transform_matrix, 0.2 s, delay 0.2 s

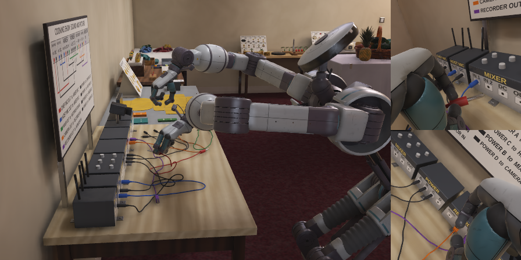R 780 -385 229, 0 -1 -100, 93 37 0, 4, tips 24 41 133, 26 76 135, 9 54 93. L 807 -37 110, 47 8 -88, -40 -87 -29, 0, tips 25 -42 133, 27 -69 135, 9 -55 79. Base. Camera 790 1507 702, -8 -95 -30, -100 9 0
right matrix: -0.368 0.930 0.001 0.780 0.930 0.368 -0.012 -0.385 -0.012 -0.003 -1.000 0.229; gripper: 0.004; thumb: 0.024 0.041 0.133; index: 0.026 0.076 0.135; middle: 0.009 0.054 0.093
left matrix: 0.786 -0.398 0.473 0.807 -0.489 -0.869 0.080 -0.037 0.379 -0.294 -0.877 0.110; gripper: 0.000; thumb: 0.025 -0.042 0.133; index: 0.027 -0.069 0.135; middle: 0.009 -0.055 0.079
base: 0.000 0.000 0.000

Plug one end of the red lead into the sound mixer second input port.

right matrix: -0.368 0.930 0.000 0.780 0.930 0.368 -0.012 -0.385 -0.011 -0.004 -1.000 0.228; thumb: 0.024 0.040 0.134; middle: 0.008 0.054 0.092
left matrix: 0.890 -0.125 0.438 0.842 -0.257 -0.932 0.256 -0.003 0.376 -0.340 -0.862 0.077; thumb: 0.028 -0.060 0.123; index: 0.031 -0.052 0.126
